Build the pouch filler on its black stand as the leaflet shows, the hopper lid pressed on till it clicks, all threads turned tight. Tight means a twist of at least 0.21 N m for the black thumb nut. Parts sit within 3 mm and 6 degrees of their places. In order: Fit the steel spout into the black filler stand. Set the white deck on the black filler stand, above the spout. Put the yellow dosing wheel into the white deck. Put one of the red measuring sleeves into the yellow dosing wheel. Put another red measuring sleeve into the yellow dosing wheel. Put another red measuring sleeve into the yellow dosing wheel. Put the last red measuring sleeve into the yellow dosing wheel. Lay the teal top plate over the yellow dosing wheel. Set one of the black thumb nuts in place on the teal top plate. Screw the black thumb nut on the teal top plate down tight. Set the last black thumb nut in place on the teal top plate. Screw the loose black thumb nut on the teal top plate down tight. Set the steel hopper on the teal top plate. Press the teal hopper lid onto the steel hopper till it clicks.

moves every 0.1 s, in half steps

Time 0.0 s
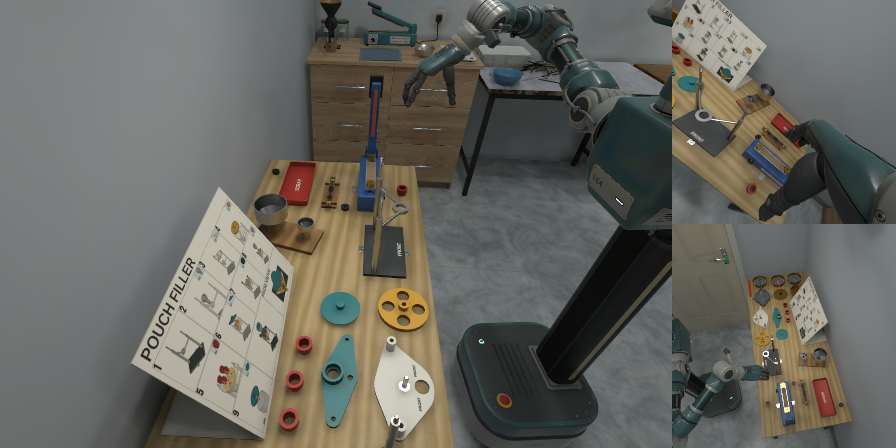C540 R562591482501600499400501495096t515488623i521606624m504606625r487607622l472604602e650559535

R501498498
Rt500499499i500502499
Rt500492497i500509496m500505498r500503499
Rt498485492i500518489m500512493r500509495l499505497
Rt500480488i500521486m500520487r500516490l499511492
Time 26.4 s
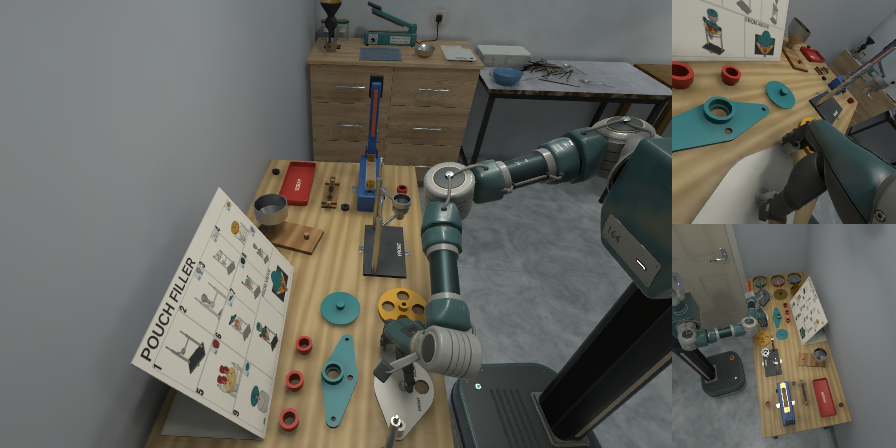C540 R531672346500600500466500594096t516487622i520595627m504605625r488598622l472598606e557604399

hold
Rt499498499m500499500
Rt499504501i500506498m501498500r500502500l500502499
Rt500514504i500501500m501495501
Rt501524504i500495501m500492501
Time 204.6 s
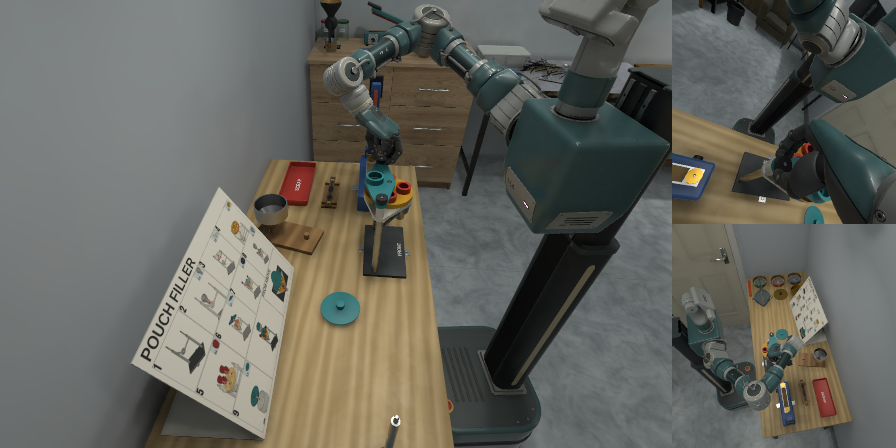C540 R530617457500600500594500465016t514532623i523560624m506567625r490543556l478542551e561556516

R501500489499508502500
R501500489500508500500
R501500489500508500500
R501500489499508502500
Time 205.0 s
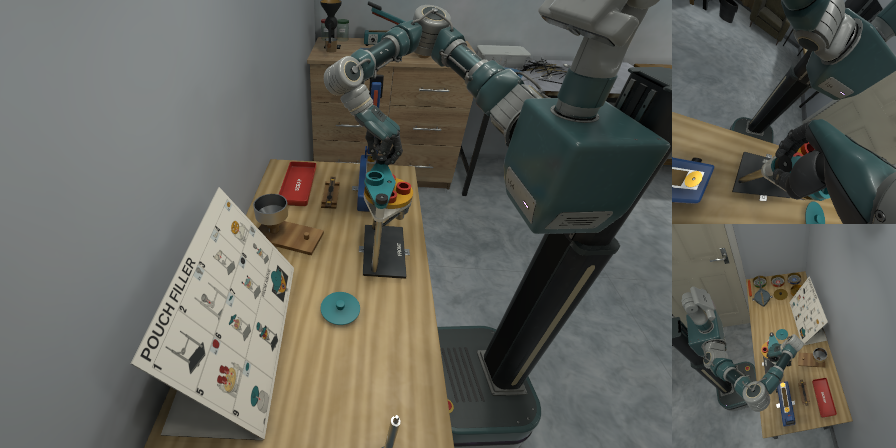C540 R530617457501600501592500461016t514532623i523560624m506567625r490543556l478542551e562556516

R501500489499508502500
R501498498500498500500
hold
Rt508532485m500480491
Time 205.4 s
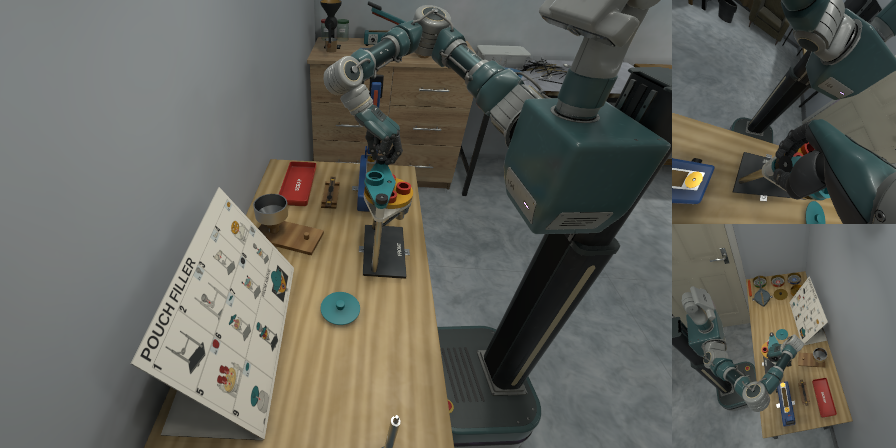C540 R530617457501600501592499462016t514533623i523560624m505567625r490543556l478542551e562556516

R503500495
hold
R502498500500500500500
hold
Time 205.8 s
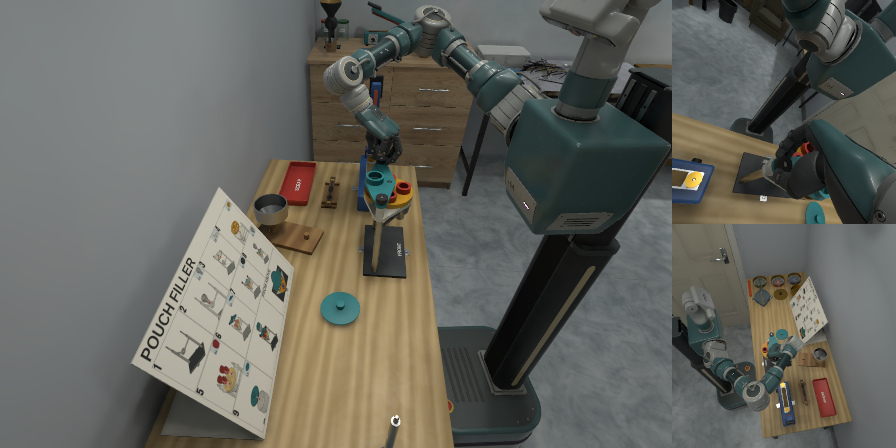C540 R530617457501600501592499462016t514533623i523560624m507567625r490543556l478542551e562557517

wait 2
Rt506522492i499495498m499486495
R503500495t501505499i500499500m500496499
R503500495500502502500t500499500i500501500m500501500
Rt500499500i500501500m500501500
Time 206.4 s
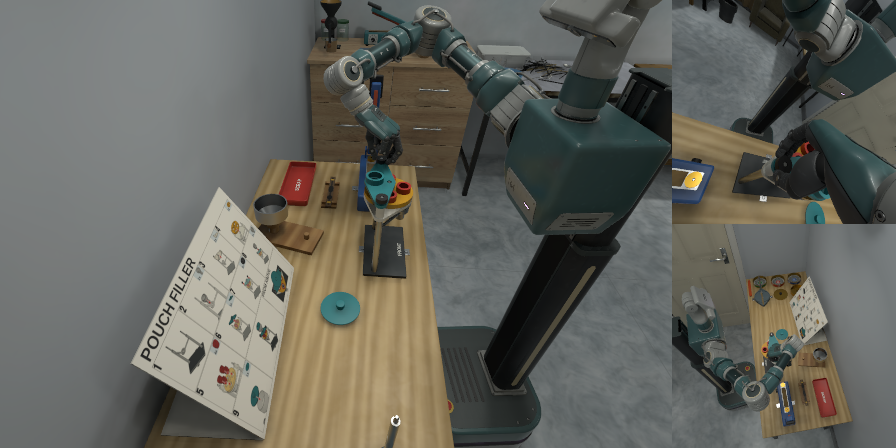C540 R530617457501600501592500461019t513531624i523561624m507568625r490543556l478542551e562557517

Rt500499500i500502500m500502500
Rt501499500i500503500m500502500
Rt501492500i500509501m500506500r500499502l500499501
Rt502484500i500515501m500512500r500497503l500500503
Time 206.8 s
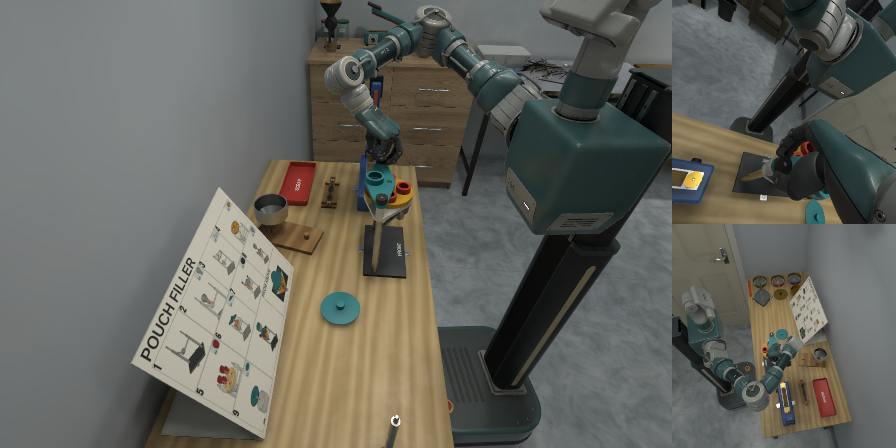C540 R530617457500600501592500461026t514528624i523566624m507571625r490543556l478541551e562557517

Rt501482500i500519501m499519499r500498506l500499503
Rt501482500i500519500m499519499r500499504l501498506
Rt500483500i500519500m500517499
Rt500483500i500518500m500515500r500500502l500500503
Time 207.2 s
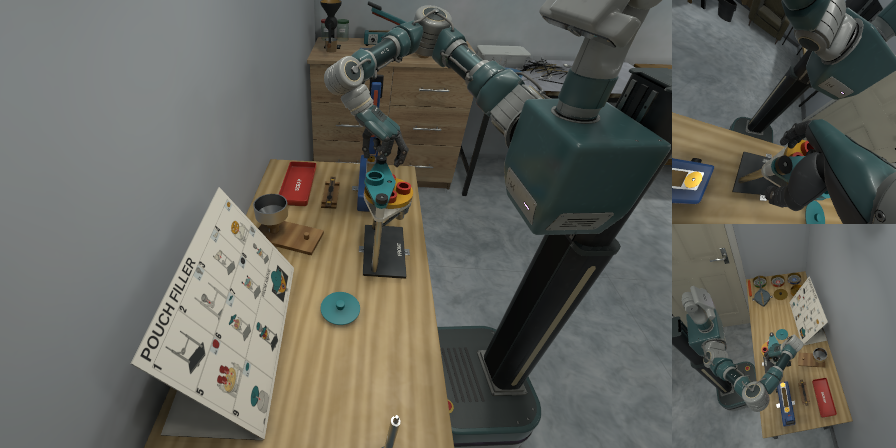C540 R530617457500600501592500461071t515505624i523590625m506593625r490540562l479539557e562557517

Rt500484499i500515499m500513500r500500502l500500502
Rt500488499r500500502
Ri500504499m500504500r500500502
Rr500500502
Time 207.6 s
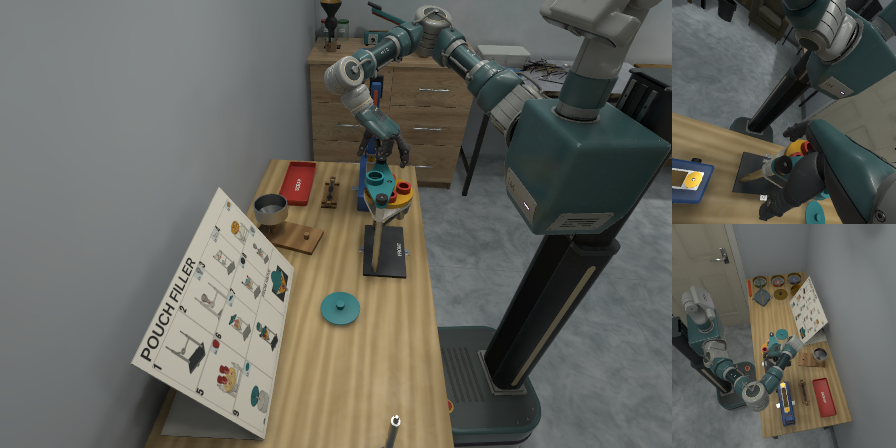C540 R530617457500600501592500461096t515488623i524605624m506606625r490540564l478539559e562557517

Rr500500502
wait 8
R501498498
R501494498
R501480498
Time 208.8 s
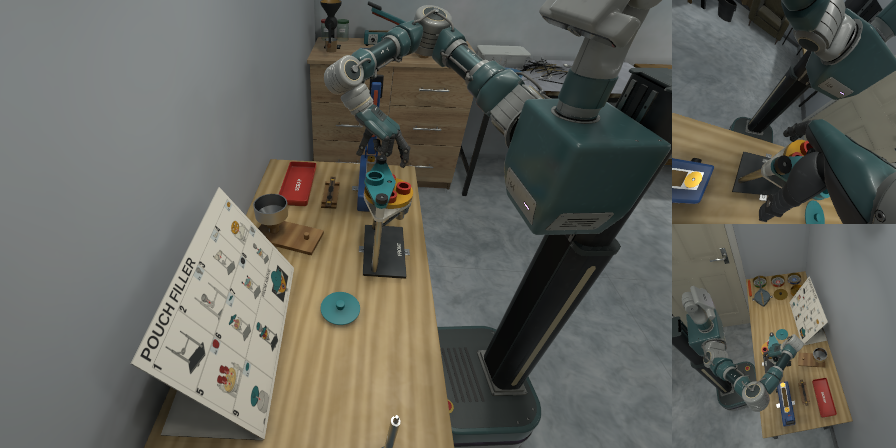C540 R530617457500600501592500461096t515488623i524606624m506607625r490540566l478539559e562557517

R503462497
R503436497
R503424497
R501434498
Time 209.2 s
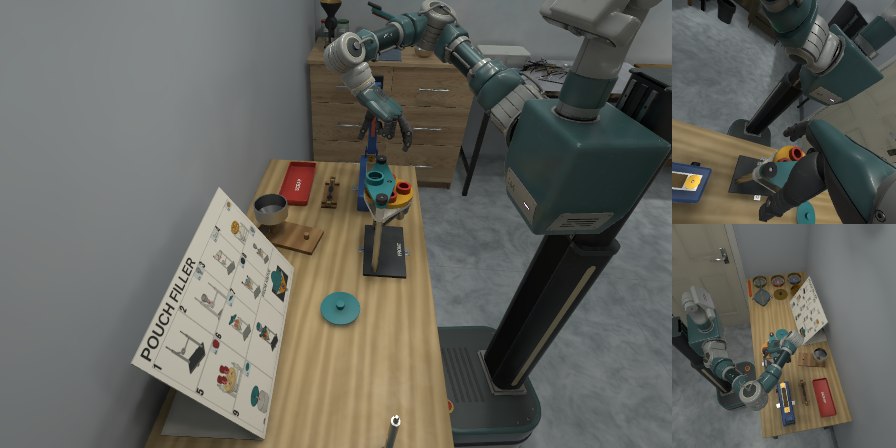C540 R530604457500600500592500461096t515488623i524606624m506607625r490540566l478539559e564553517

R501458498
R501480498
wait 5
R503500497
hold
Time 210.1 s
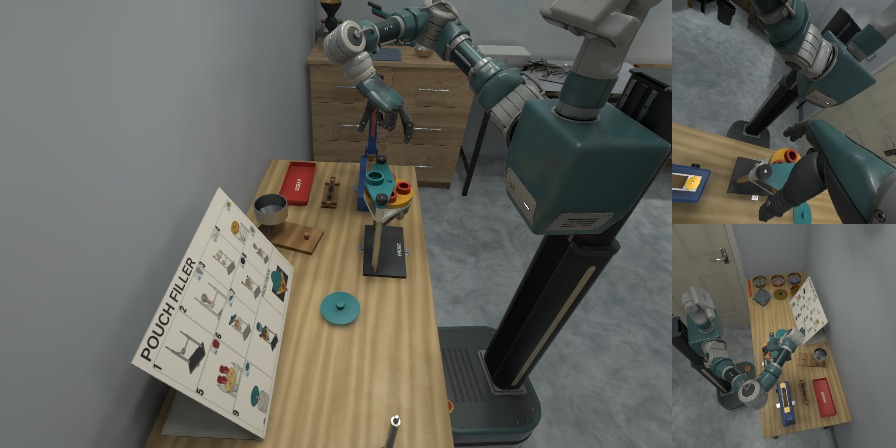C540 R530600457500600501592500461096t515488623i524606624m506607625r490540566l478539559e564552516

hold
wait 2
B500504500
B500513500
B500524500
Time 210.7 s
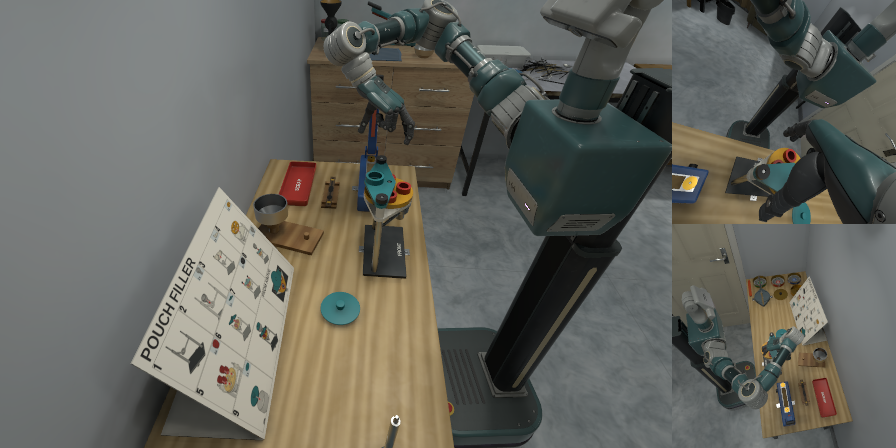C540 R530600455500600500592500461096t515488623i524606624m506607625r490540566l478539559e564552514

B500535500
B499545500
B499554500
B499560500
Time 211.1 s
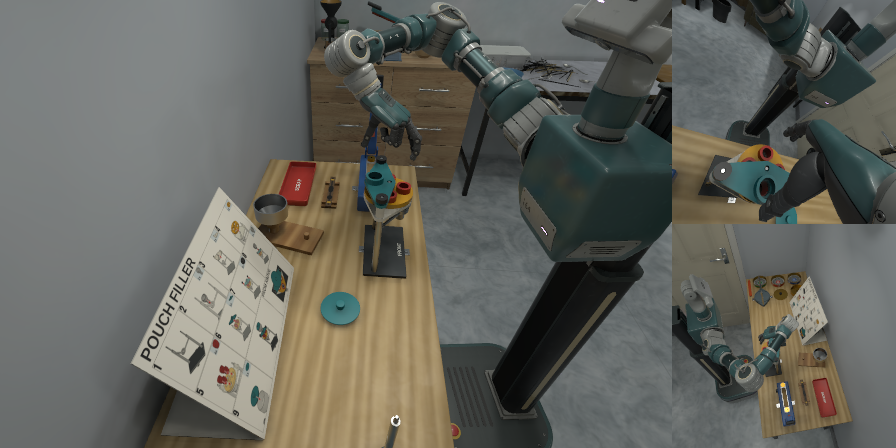C540 R531600434500600501592500461096t515488623i524606624m506607625r490540566l478539559e565552496

B499565500
B499568500
B499570500
B500570499
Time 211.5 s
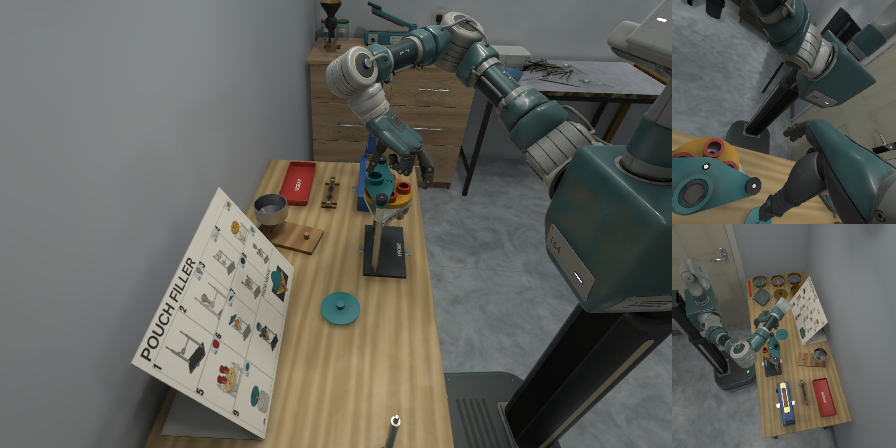C540 R533600406500600501592500461096t515488623i524606624m506607625r490540566l478539559e566552469

B500568499
B499565499
B499560500
B499553500
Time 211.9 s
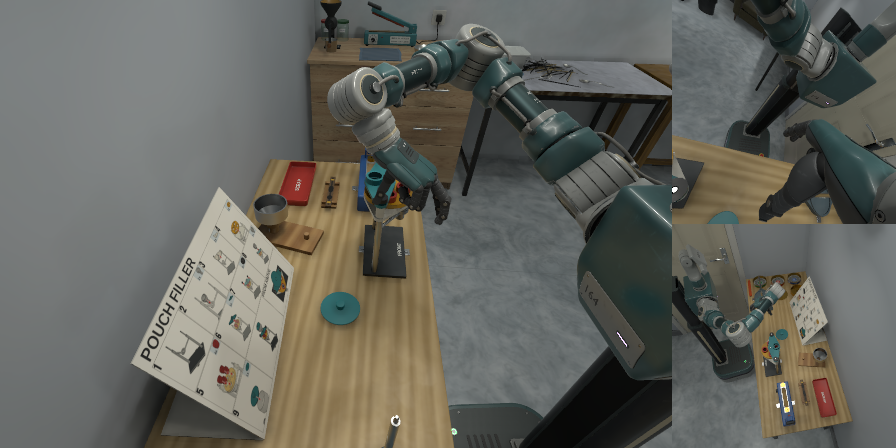C540 R534600379500600501592500461096t515488623i524606624m506607625r490540566l478539559e568552441

B500545500
B500536500
B500526500
B500515500
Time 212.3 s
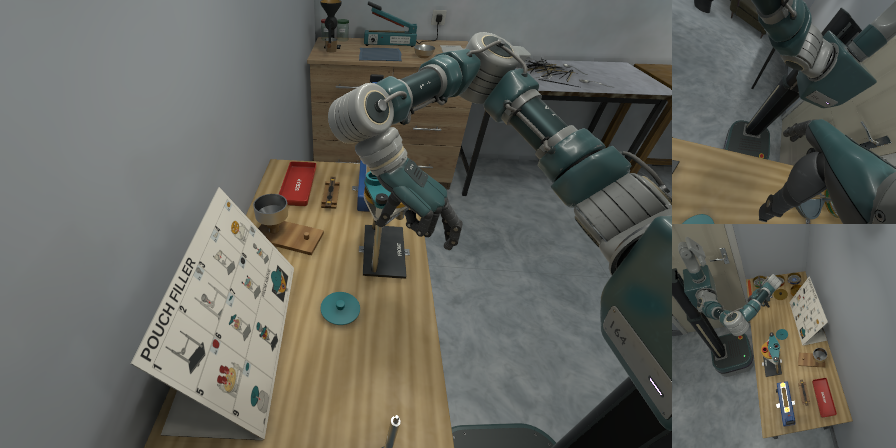C540 R534600366500600501592500461096t515488623i524606624m506607625r490540566l478539559e569552426

hold
hold
hold
hold
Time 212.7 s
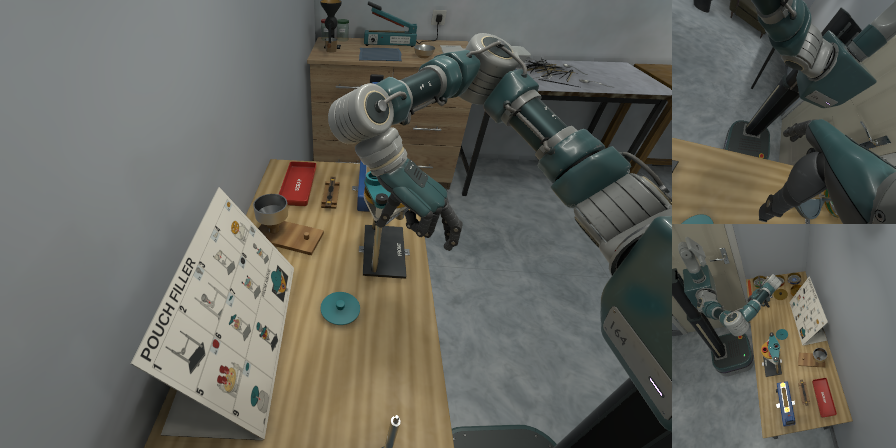C540 R534600366500600500592500461096t515488623i524606624m506607625r490540566l478539559e569552424

hold
hold
hold
hold
hold
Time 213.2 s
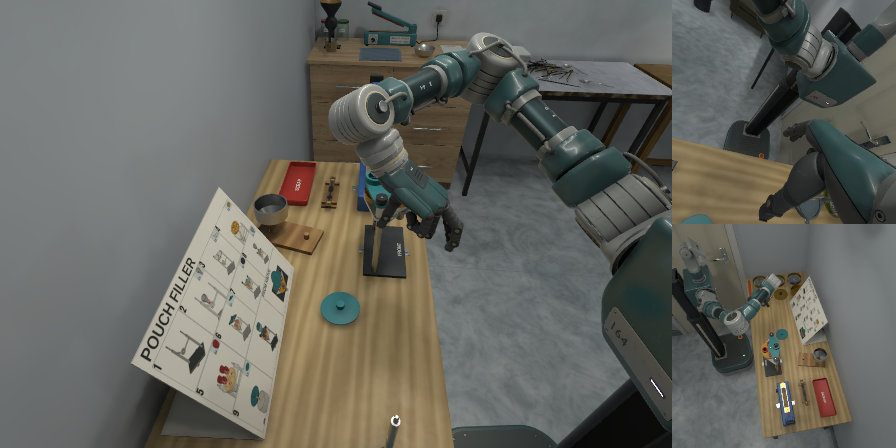C540 R534600365500600501592500461096t515488623i524606624m506607625r490540566l478539559e568552424

hold
hold
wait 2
R495502505500494500500
R487508516500484500500
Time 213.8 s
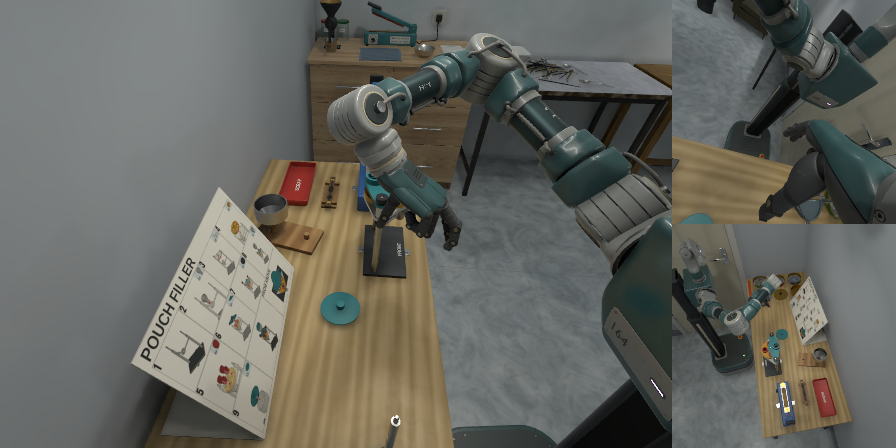C540 R533600366500600501593500464096t515488623i524606624m506607625r490540566l478539559e568552424

R471516532501472504500
R458522548503460505500
R449526558506450507500
R446530563506444509500
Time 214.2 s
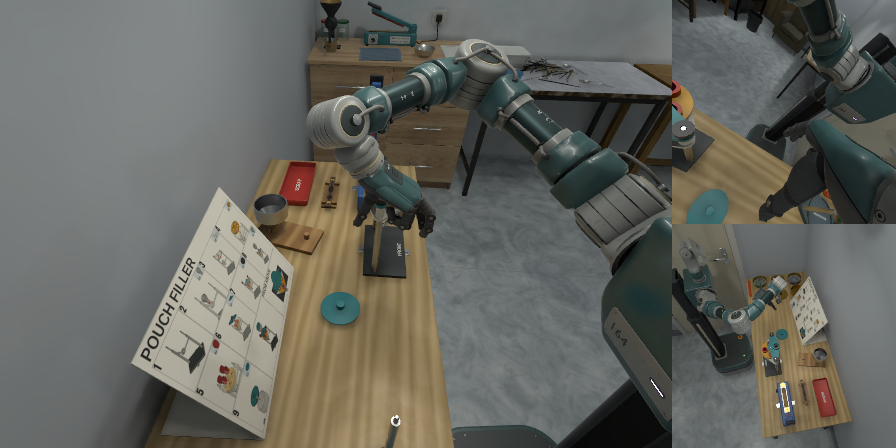C540 R524606376496600502600504493096t515488623i524606624m506607625r490540566l478539559e564554422

R444530565508442508500e481504488
R443530568510442508500e484494485
R441530568509442504500e484492483
R440530566508442500500e482502486
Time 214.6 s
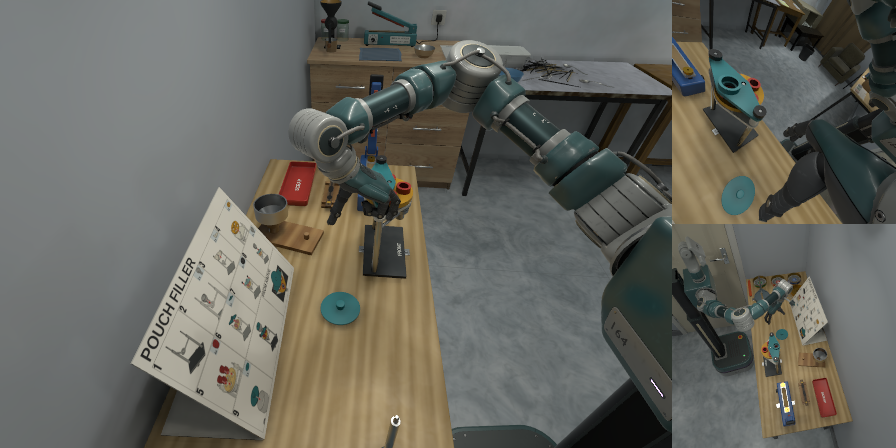C540 R511612391491600503594507534096t515488623i524606624m506607625r490540566l478539559e560554419

R440530566508442498500e483506488
R441530568508442498500
R441530568507442496500
R441530568505442497500
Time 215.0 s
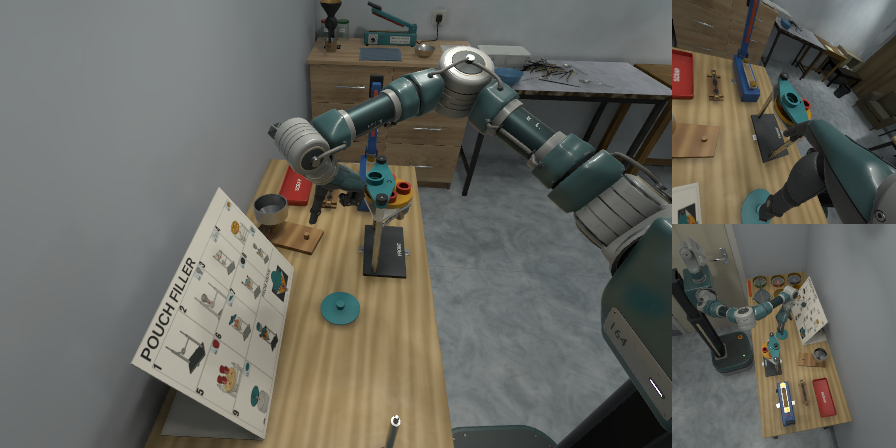C540 R498619405493600504572503569096t515488623i524606624m506607625r490540566l478539559e557556417

R438530567505442497500
R439530569505442495500
R439530569503442495500
R439530569503442495500
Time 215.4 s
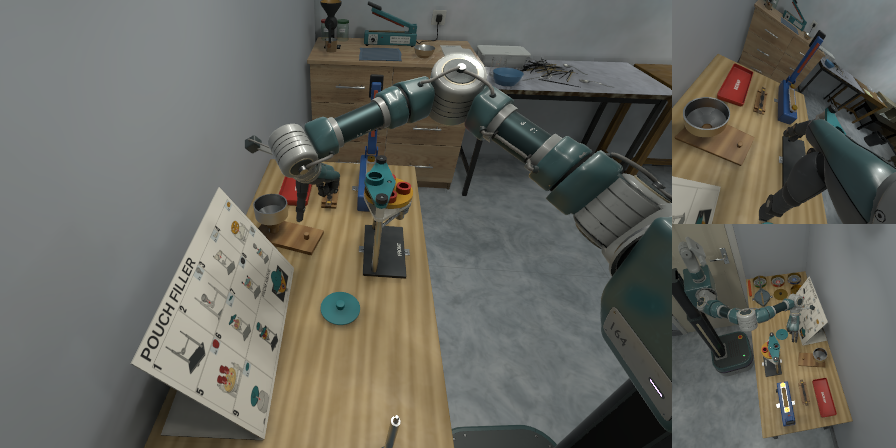C540 R485626419495600502539500592096t515488623i524606624m506607625r490540566l478539559e555559417

R441532568501442496500e499536513
R441530568500442494500e500550516
R441532570501442496500
R439532571500442498500
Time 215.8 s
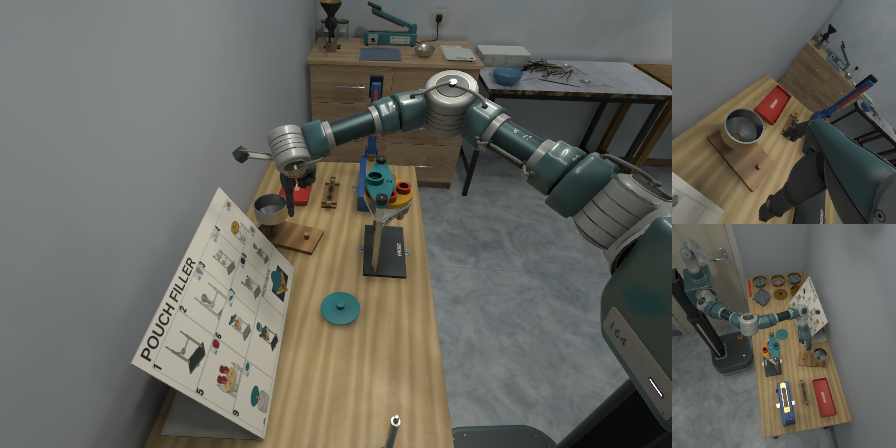C540 R472633434500600501498499600096t515488623i524606624m506607625r490540566l478539559e555567420

R439530569500442498500
R440528566500442498500
R443528562500446500500
R450526556500452502500
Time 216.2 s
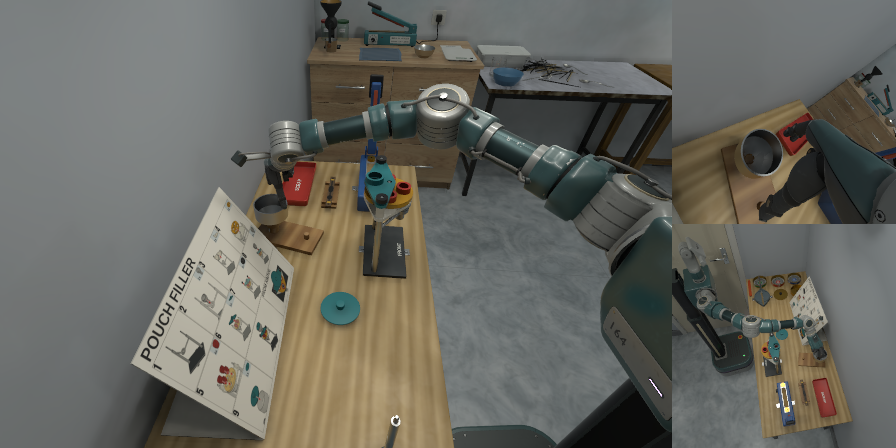C540 R460639448502600500460501592096t515488623i524606624m506607625r490540566l478539559e553573419

R465518540500464502500
R478510526501476504500
R490502511501488504500
hold
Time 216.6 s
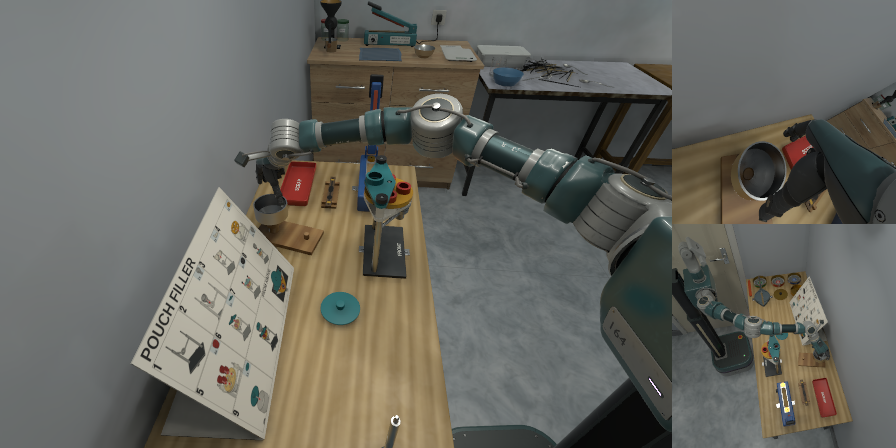C540 R455641453501600500447500585096t515488623i524606624m506607625r490540566l478539559e551577418

hold
hold
hold
hold
R503496497
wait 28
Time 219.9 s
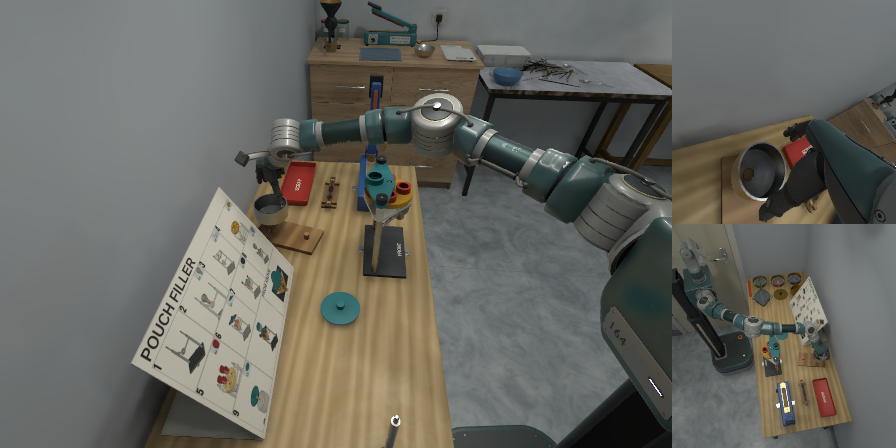C540 R455641453500600500447500585096t515488623i524606624m506607625r490540566l478539559e551577418

R500508494
R498522490
R495536489
R498542490
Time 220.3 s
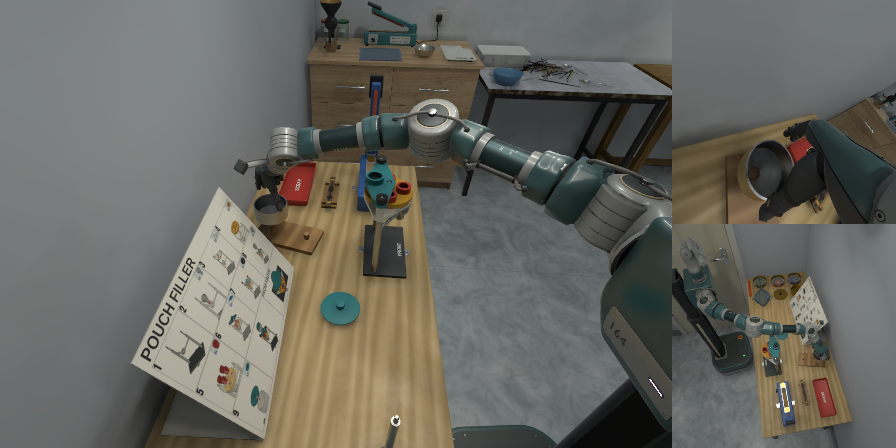C540 R454647452500600500447500585096t515488623i524606624m506607625r490540566l478539559e549579416

R500538492
R503528495
R503514497
hold
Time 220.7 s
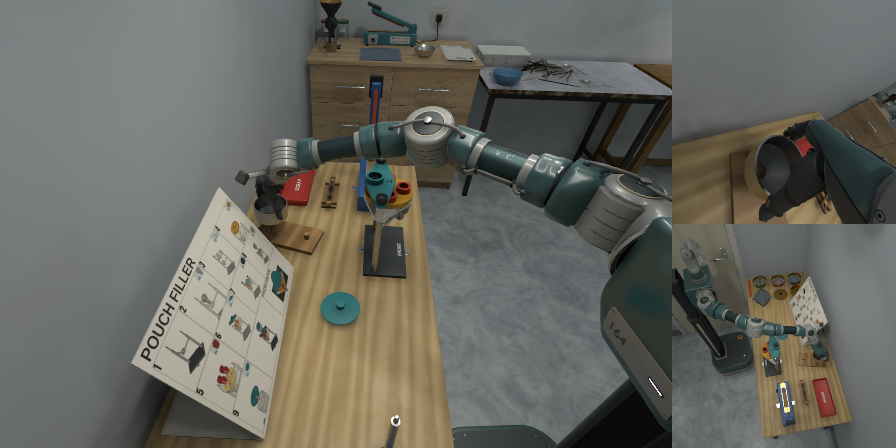C540 R454652451500600500447500585096t515488623i524606624m506607625r490540566l478539559e548583415

R503498497
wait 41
Rt500506501i500495501m500497500
Rt500509501i500491501m500494500
Rt500508501i500492501m500494500
Rm500494500
